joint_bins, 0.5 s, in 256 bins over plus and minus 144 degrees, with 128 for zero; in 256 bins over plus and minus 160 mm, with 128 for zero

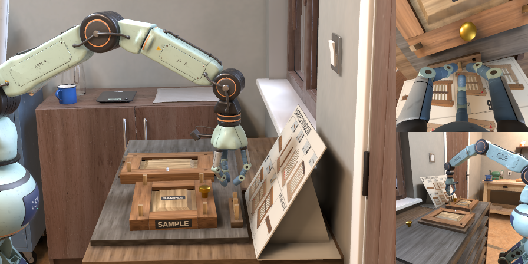R joints 12 47 63 2 62 -58, 609 -134 106, -1 1 -100, 71 70 0, 19, tips 0 -18 146, 15 9 147, -15 8 147. Torso joints 265. Base. Camera 533 -1755 672, 0 97 -26, 100 0 -2

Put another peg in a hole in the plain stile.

128 131 123 128 130 128 35 128 128 128 128 128 128 128 128 128 128 128 128 128
